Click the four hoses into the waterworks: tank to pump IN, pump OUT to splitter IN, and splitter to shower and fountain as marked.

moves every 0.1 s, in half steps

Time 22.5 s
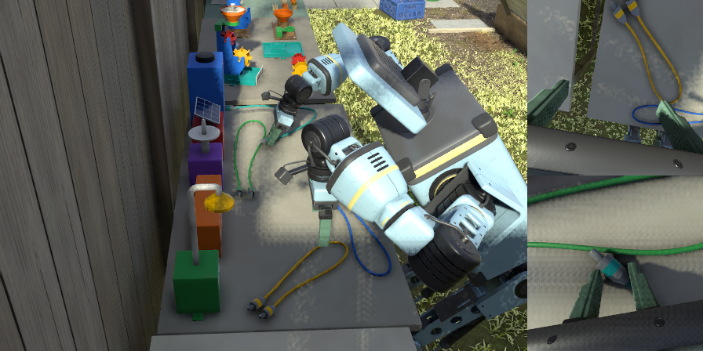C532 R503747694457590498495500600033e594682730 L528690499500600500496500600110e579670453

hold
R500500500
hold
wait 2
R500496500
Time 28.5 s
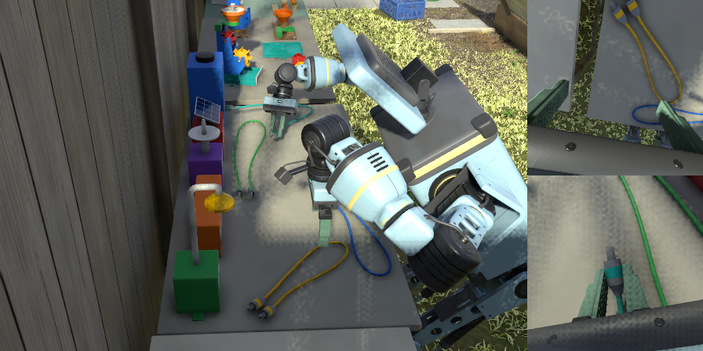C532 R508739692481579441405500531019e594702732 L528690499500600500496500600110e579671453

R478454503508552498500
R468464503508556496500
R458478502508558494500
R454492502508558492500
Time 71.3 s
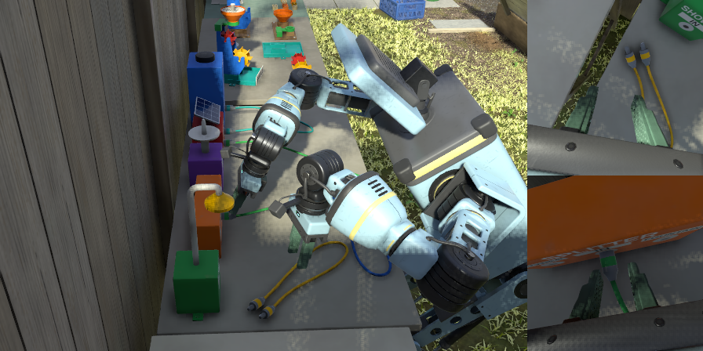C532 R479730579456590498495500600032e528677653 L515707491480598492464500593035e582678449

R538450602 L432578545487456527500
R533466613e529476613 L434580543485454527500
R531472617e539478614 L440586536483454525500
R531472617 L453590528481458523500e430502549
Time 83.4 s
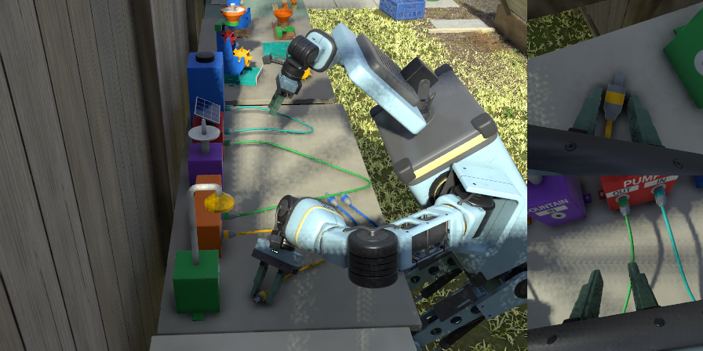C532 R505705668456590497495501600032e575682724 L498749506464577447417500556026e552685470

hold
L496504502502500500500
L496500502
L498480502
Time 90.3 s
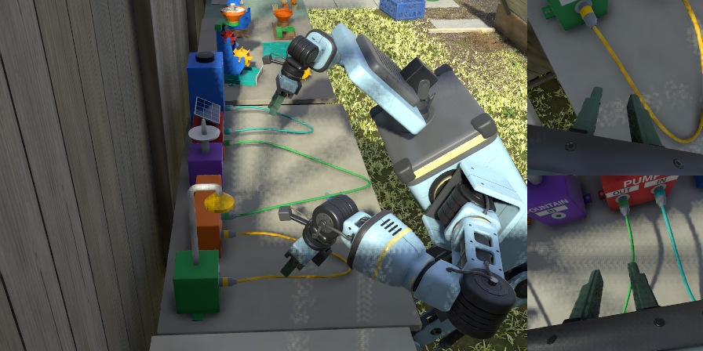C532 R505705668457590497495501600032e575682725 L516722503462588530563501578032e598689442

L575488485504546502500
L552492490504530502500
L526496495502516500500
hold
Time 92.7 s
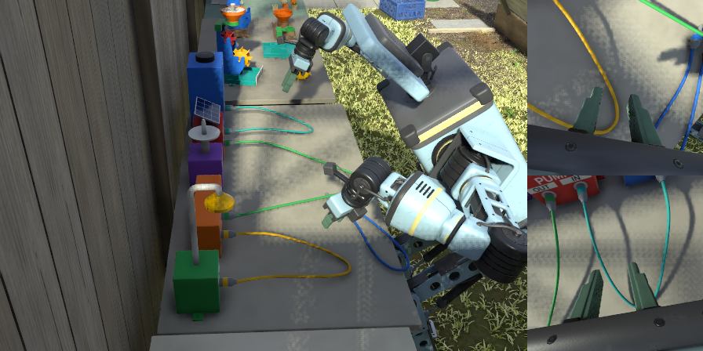C532 R517705713457590497495501600032e586682768 L541720545470586540580500560032e621694484

B488462501
B488462500
B488462500
B488463501
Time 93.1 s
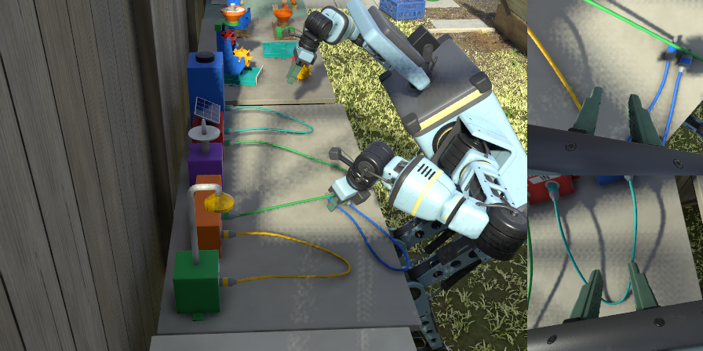C532 R521705730457590497494501600032e591682785 L545720562469586540580500560032e626694501

B488464501
L500500500 B489466501
B490467500
B490469500
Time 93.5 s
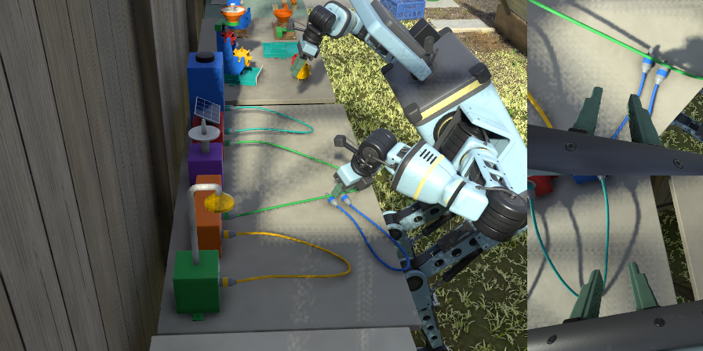C532 R525705745457590497494501600032e594682800 L550720578469586540580500560032e630694517

B491471500
B492473501
B492476501
B493478500
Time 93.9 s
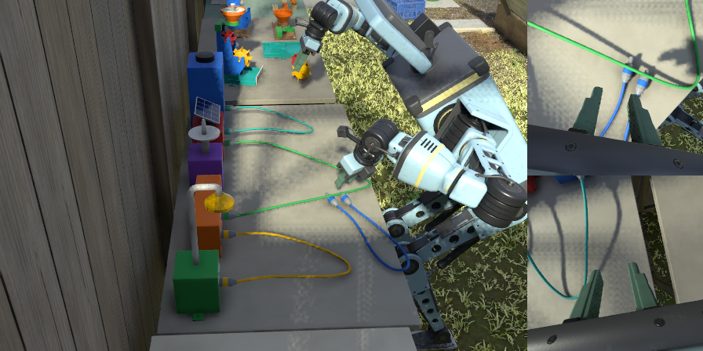C532 R528705756457590497494501600032e597682813 L553720589469586540580500561032e634694529

B494481500
B495485500
B496488500
B497491500
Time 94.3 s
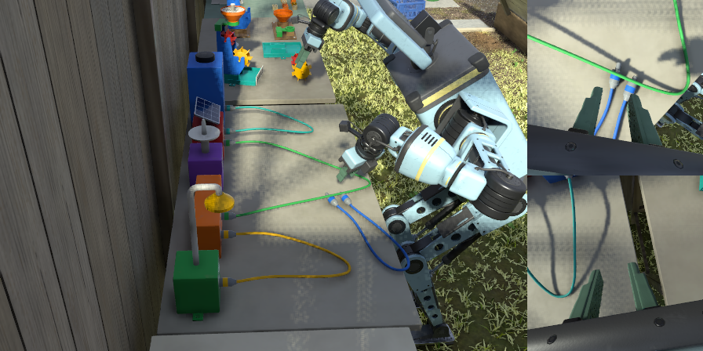C532 R530705762457590497494501600032e599682820 L554720595469586540580500561032e636694536

B498494500
hold
hold
hold
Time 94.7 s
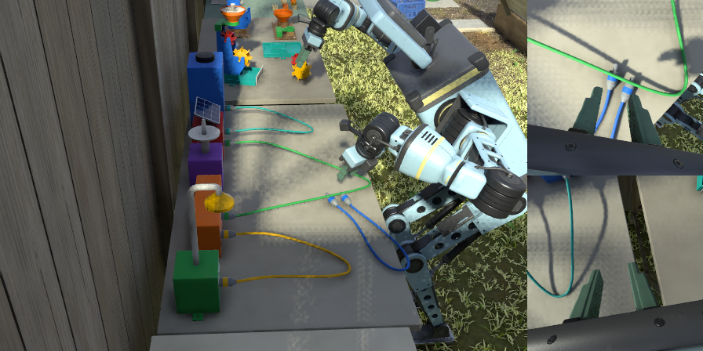C532 R530705764457590497494501600032e600682821 L555720597469586540580500561032e636694538

L498518502504502502500
L494536506508502504500
L492552506510504507500
L490560505512504509500
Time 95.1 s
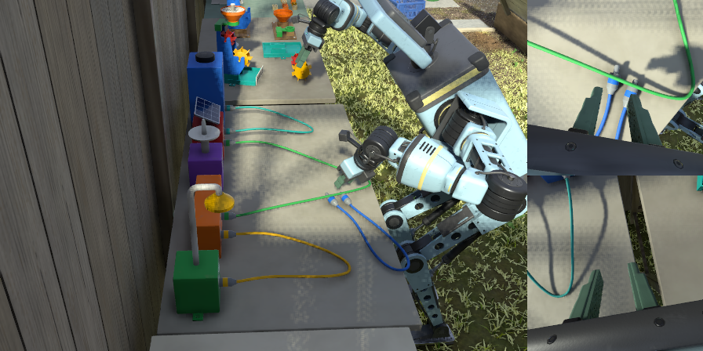C532 R530705764457590497494501600032e600682821 L553729598467583546581500559032e638696537

L490564505513504511500
L488564505514504509500
L487556511508502504500
L487546517
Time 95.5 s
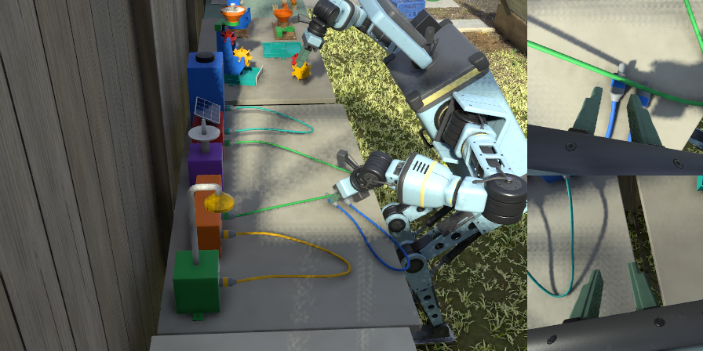C532 R530705764457590497494501600032e600682821 L551743600464577552582500557032e640698537

L487536519
L489528517
L489520515
L491514514
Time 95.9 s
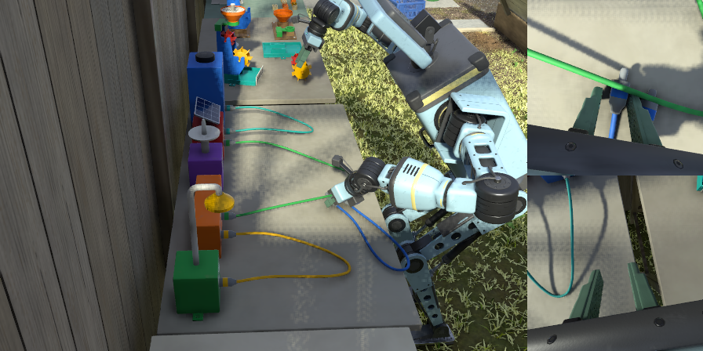C532 R530705764457590497494501600032e600682821 L548748604464577552582500557032e635697538

L493510510
L496508506
hold
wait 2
L500502502500500500468
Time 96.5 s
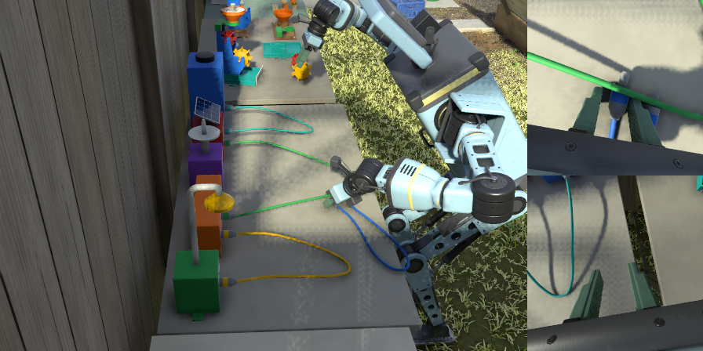C532 R530705764457590497494501600032e600682821 L547750605464577552582500557032e633697538

hold
hold
hold
hold
hold
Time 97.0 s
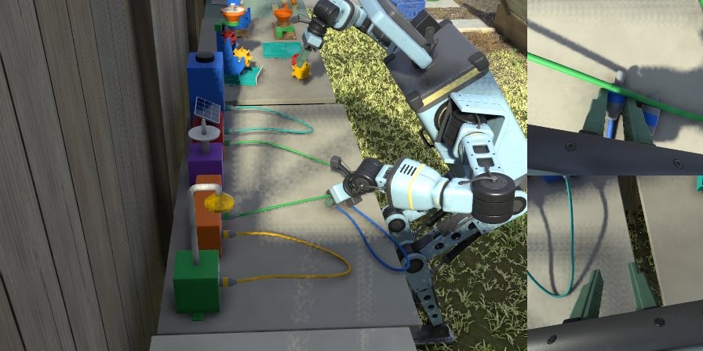C532 R530705764457590497494501600032e600682821 L547750605464577552582500557019e633697538

L507496490
L519488473
L528462457
L533428452
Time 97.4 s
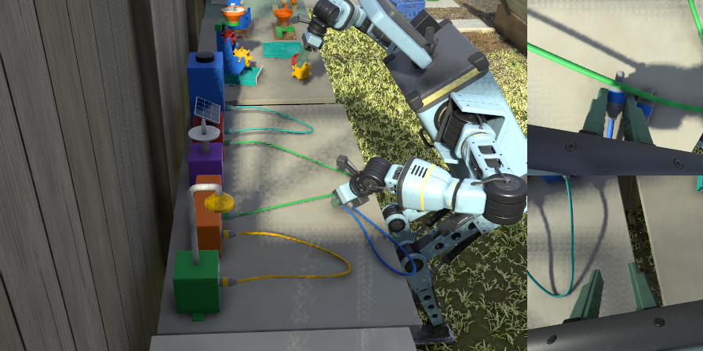C532 R530705764457590497494501600032e600682821 L552744598464577552582500557019e640698537

L502416460498490500500
L447428479494472496500
L402456495492458492500
Re502500500 L380484504492450492500e385466512
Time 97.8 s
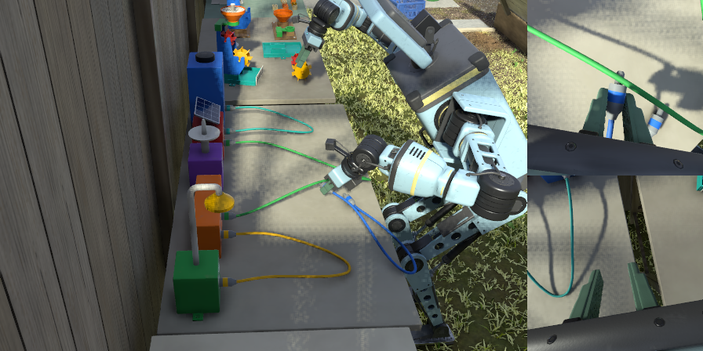C532 R530705764457590497494501600032e600682821 L539731594457581540567499574019e634695538

L374502506492446492500e379458524
L372504503492446492500
L372508503495446490500
L374508504495444488500
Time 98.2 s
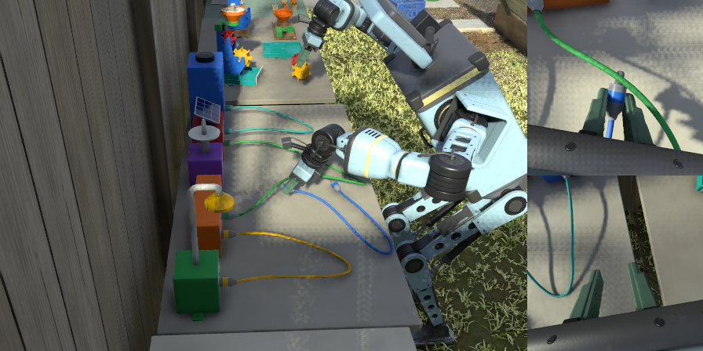C532 R530705764457590497494500600032e600681821 L511732595452586517531499595019e607687545

L376514506495444488500e378472576
L378524504497446490500e381482588
L398534503498458492500e408496579
L432540501498476496500
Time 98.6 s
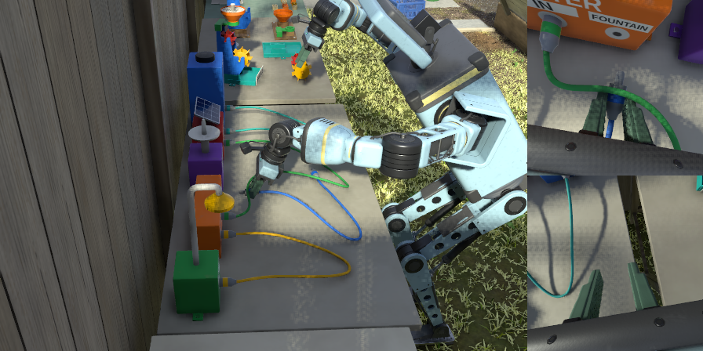C532 R530705764457590497494501600032e600681821 L489737596456590500500499600019e583684563

L464532496
L486516493
hold
L500502496
hold
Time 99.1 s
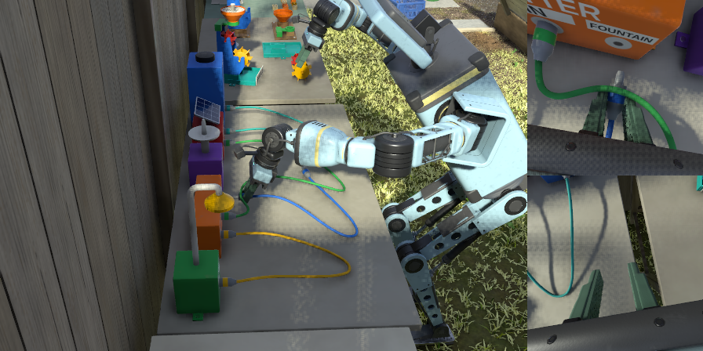C532 R530705764457590497494501600032e600681821 L484740596456590498495500600019e579685566

L490502491
L475498483
L469496480500500498500
L475500487
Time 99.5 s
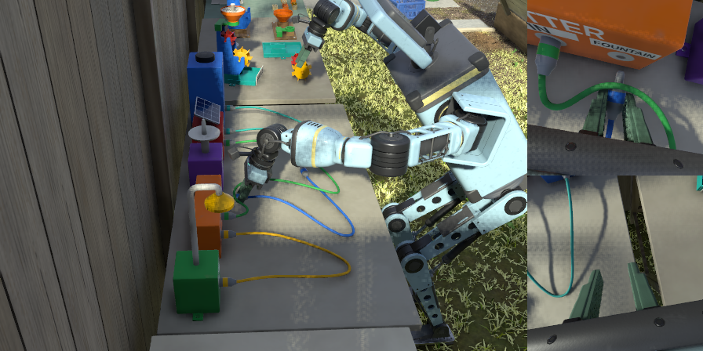C532 R530705764457590497494501600032e600681821 L480740594457590498495500600019e576686569

L478502493
L476502497500500502500
L476500497
L478500497500502502500
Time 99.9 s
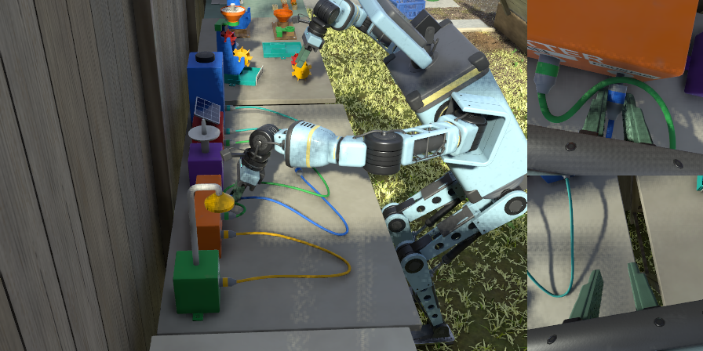C532 R530705764457590497494501600032e600681821 L476740593458591498495500600019e573687573

L476496497500502506500
L472496499
L468494498500500508500
L464494498499500510500
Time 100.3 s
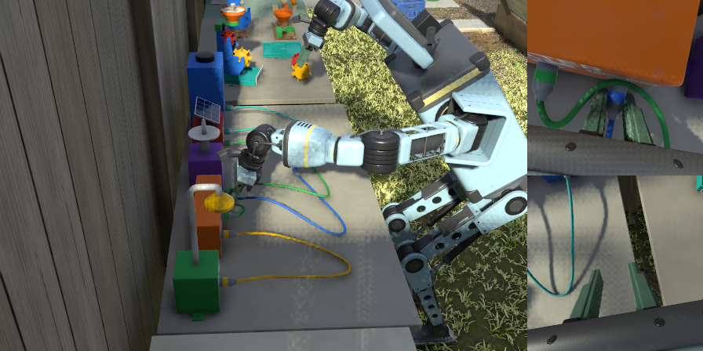C532 R531704764456590497494501600032e600681821 L474740593458591498495500600019e571688576

L462494498
hold
hold
L462496496499502520500
